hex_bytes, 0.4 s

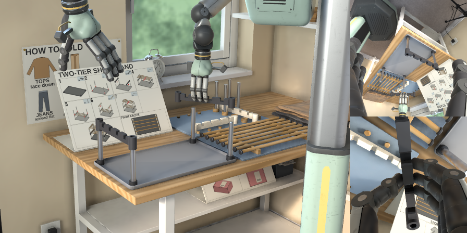R 104 507 1947, 0 100 1, -31 1 -95, 8, tips 0 -14 144, 23 11 146, 0 11 146, -23 12 146. L -209 262 1274, 12 97 24, -90 0 43, 126, tips 0 76 145, 23 -74 147, 0 -74 147, -23 -74 147. Base. Camera 666, 0 29 96, 100 -1 0

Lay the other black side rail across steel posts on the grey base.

9C4B8A7397FE804BA2FFF8008008008008008008008008008007F27F98057FF800800800800000800800800800800800800800800800800800800800800
